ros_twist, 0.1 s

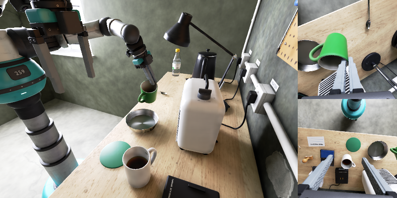R 460 -49 317, 0 0 -100, 0 100 0, 80. L 504 308 171, 31 24 -92, 25 91 32, 6. Camera 743 -252 439, -37 77 -51, 91 41 -3

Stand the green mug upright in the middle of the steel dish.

right_twist: {linear: {x: 0.000, y: 0.000, z: 0.000}, angular: {x: 0.00, y: 0.00, z: 0.00}}
right_gripper: {position: 0.080}
left_twist: {linear: {x: 0.002, y: -0.120, z: -0.010}, angular: {x: -0.55, y: -0.44, z: 0.06}}
left_gripper: {position: 0.000}
